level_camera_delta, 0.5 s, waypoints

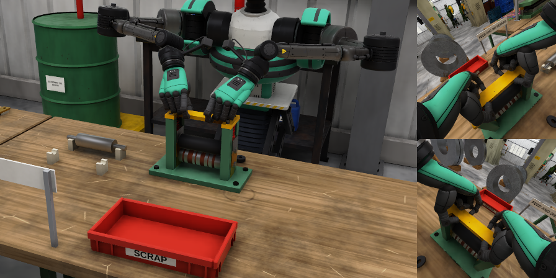R -36 476 1218, 28 96 -10, -8 -8 -99, 16, tips 18 25 106, 17 68 108, 6 44 65, -10 40 58, -21 40 53. L 34 475 1192, -25 96 11, 59 6 80, 17, tips 17 -24 107, 17 -68 108, 6 -44 65, -10 -40 59, -21 -39 53. Base. Camera 637, 1 40 92, 100 -3 0

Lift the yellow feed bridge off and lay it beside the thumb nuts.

R504445509500500500485t500511496i503486494m500501497r500500499l500501498 L503447510500500500485t500488495i503514494m500499497r500498497l500499499 B500500500
